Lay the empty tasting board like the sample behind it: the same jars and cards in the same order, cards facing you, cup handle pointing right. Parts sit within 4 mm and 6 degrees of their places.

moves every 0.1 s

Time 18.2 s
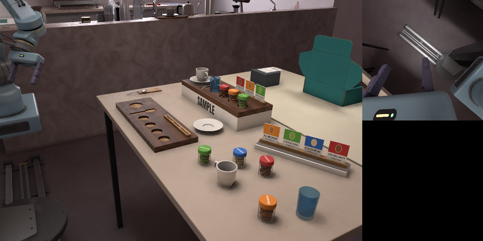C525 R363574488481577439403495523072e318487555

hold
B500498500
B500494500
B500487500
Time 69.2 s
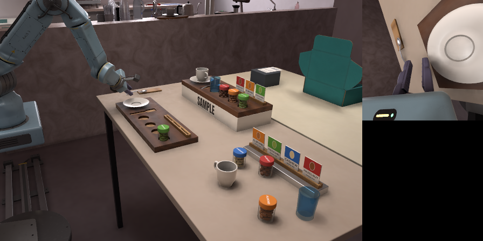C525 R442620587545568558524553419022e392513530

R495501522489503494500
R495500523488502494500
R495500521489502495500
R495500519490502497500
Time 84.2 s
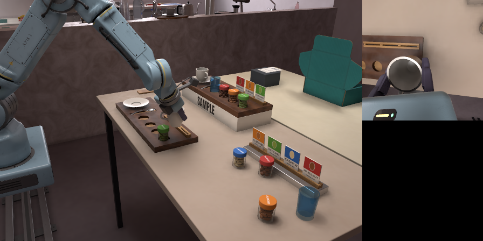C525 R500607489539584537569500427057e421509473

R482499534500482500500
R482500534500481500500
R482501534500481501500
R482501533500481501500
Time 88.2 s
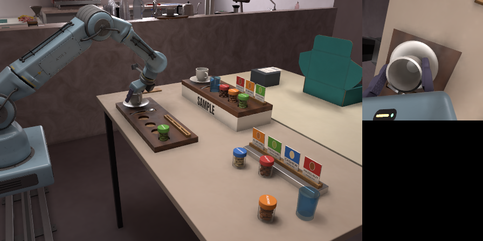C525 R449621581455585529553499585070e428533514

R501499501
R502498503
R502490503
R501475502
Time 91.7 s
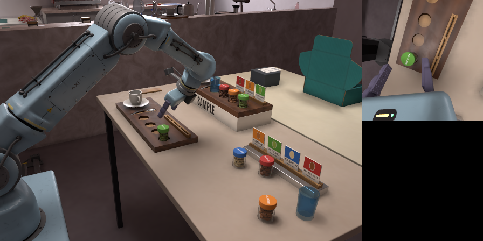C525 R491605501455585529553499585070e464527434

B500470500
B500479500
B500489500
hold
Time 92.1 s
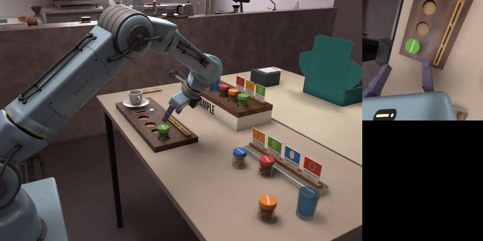C525 R495605494455585529553499585070e469527425

hold
hold
hold
hold
R509501490500505500489
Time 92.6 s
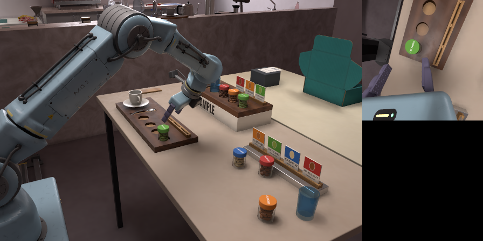C525 R494605495455585529553499585070e468527425

R518501478500510500500
R527501467500514500500
R531501462500517500500
R534502459500519500500
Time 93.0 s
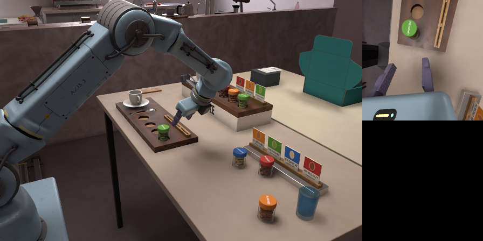C525 R505606482462585537569499572059e470523417

R535502458500519500500
R535502460500519500500
R535502459500519500500
R534502458500518500500
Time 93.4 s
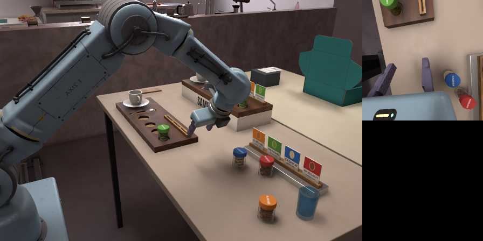C525 R520607464474585547587499549059e473521406

R534502459500518500500
R535502459500519500500
R535502459500519500500
R535502458500519500500
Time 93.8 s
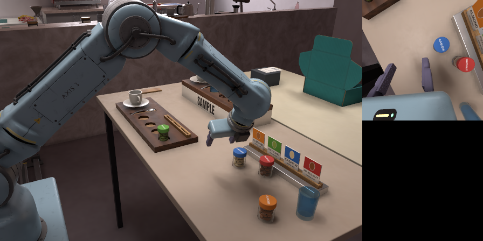C525 R536607446488584552597500523059e476521398

R535502458500518500500
R535502458500519500500
R535503458499519500500
R534502458499518500500
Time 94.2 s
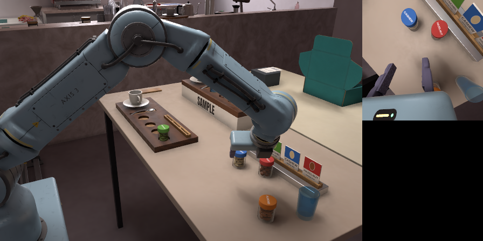C525 R551608427503585553600500495059e480524391

R535502458500519500500
R535503457500519500500
R535502457500519500500e511513483
R534502457500519500500
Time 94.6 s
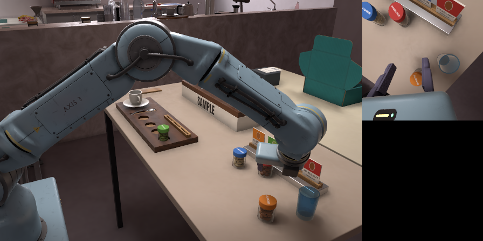C525 R566609409517585550594501467059e485529384

R533502458500518499500
R528502466500515499500
R521502474500511499500
R511501487500506500500
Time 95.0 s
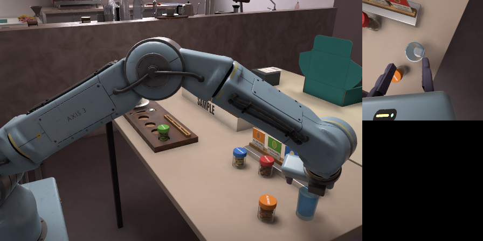C525 R578610394528585545585500447059e489535380

hold
hold
hold
hold
hold
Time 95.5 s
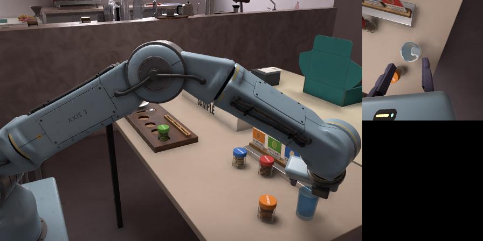C525 R579610393529585545584500445059e490536379

R502509505
R505520510
R507527514
R506526514
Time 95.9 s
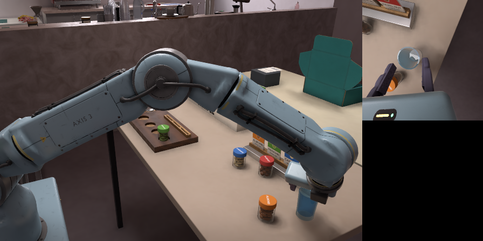C525 R581617396529585545584500445059e492541381

R506522513
R506517510500500499484
R502510505
R499503502
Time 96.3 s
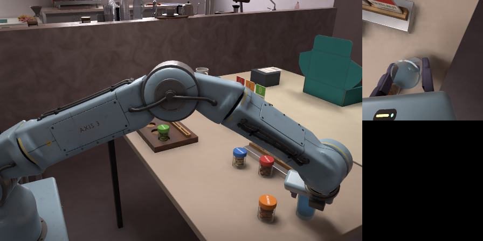C525 R583625401530584545584500445049e495546383

R498500501
R499500500500500500495
hold
hold
hold
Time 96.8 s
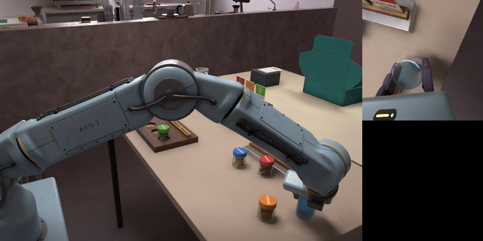C525 R583625401530584545584500445045e495546383

R495490506
R489481514
R478479527500501500500
R469485536
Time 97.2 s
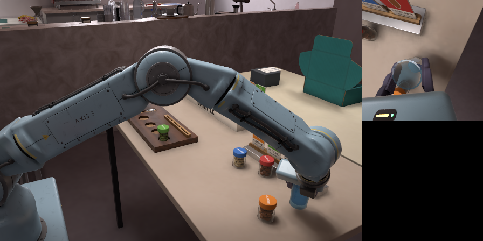C525 R578619407530584545583500445045e490538387

R465487541500501501500
R465487541500501501500
R465487542500502500500
R465487541
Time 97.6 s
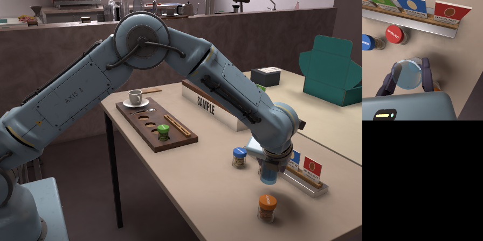C525 R562613425531584544582500443045e479525397

R465487541500501501500
R465488541500501501500
R465489542500501500500
R465491541500501500500
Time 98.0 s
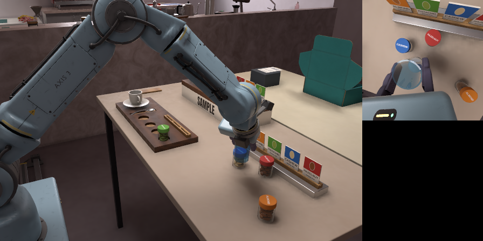C525 R547608443531584544581500441045e468516406

R465494542500502500500
R464496542
R464497543500501500500
R465498542
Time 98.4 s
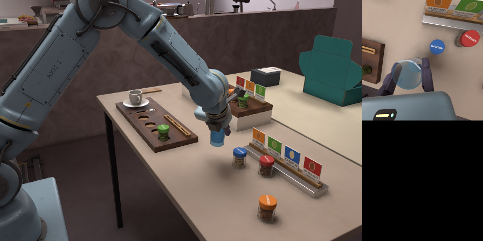C525 R531606462532584543580500440045e457511416

R465498542500501500500
R464498542500502500500
R464498542
R465498542500501500500
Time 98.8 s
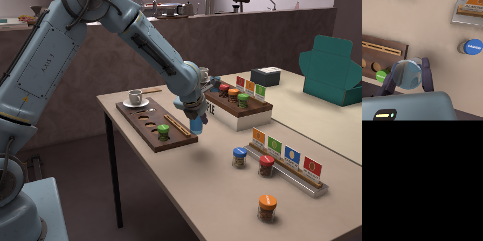C525 R516605480533584542578500438045e445510427

R465497542500501500500
R464498543500501500500
R464499542500501500500
R464500543500502500500
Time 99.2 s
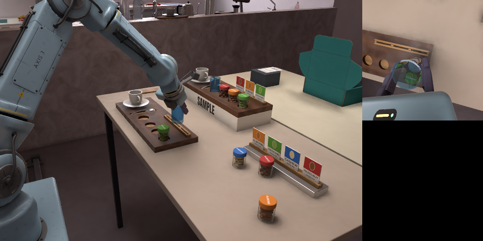C525 R500605498534584542577500437045e430512439

R465503542e466513528
R465507542500501500500e468516527
R465509542500501500500e467520527
R465510542500501499500e466523527
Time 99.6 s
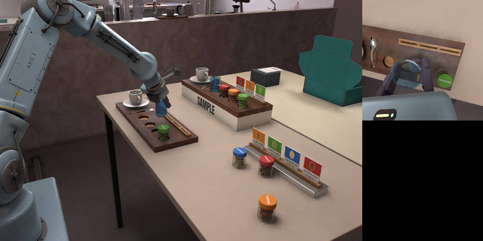C525 R484607517535585541576500435045e415519452

R466511541500501500500
R467511540500501500500
R472509533500501500500e469528521
R479506524501501500500e475523515
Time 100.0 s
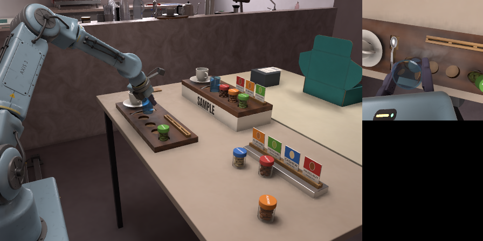C525 R470612534535585540575500434045e401531463

R489503513e487513508
R497501504e496504502
R500499500500500500500e501499500
hold
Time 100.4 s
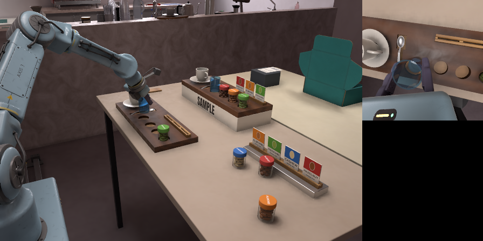C525 R467612537536584540574500433045e398534464

hold
R499509499
R498517499
R498518499
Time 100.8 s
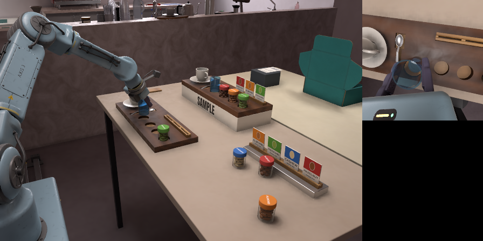C525 R467616537536584540574500433045e398535465

R499513499
R499511499
R499509500
R500505500
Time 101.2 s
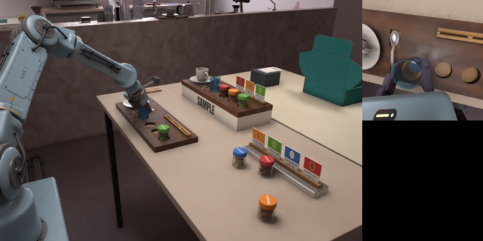C525 R466621537536584540574500433045e399537466

hold
hold
R500500500500500500510
R500500500500500500508
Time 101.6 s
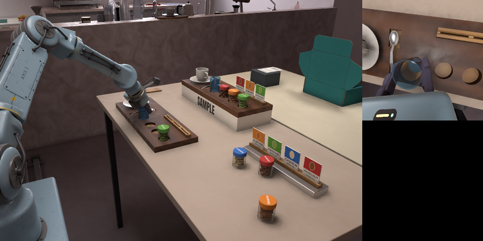C525 R466622537536584540574500433049e399537466

hold
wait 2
R501499499
R502496498
R502485498
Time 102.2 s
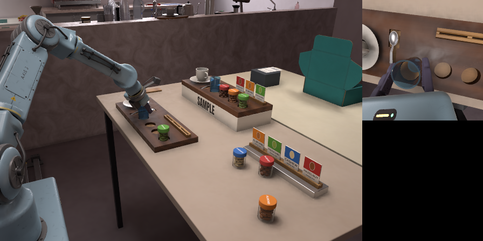C525 R467621536536584540574500433054e399537466

R501472499
R501459498
R503456494500501500500
R513471477500504500500
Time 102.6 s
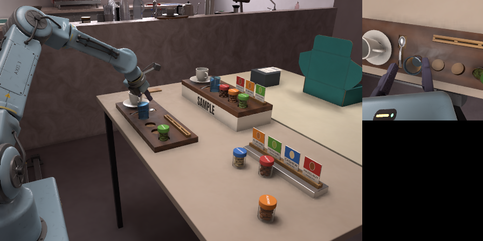C525 R468605535536584540574500433054e397530462

R521492461499506500500
R527502452499507500500
R527504452500508500500
R527504451500508501500
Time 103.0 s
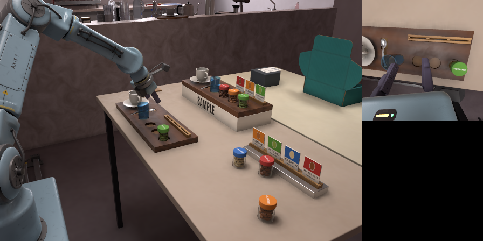C525 R478604516540584536567500426054e401521455

R527504451500508501500
R526504452499508500500
R526504452499507500500
R526504452500507500500e529484479
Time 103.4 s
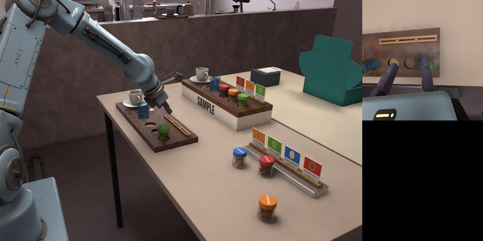C525 R490606495543585531558500419054e411514448

R527504452500508500500e529485478
R526504452499508501500
R526504453499507501500
R526504452500507500500
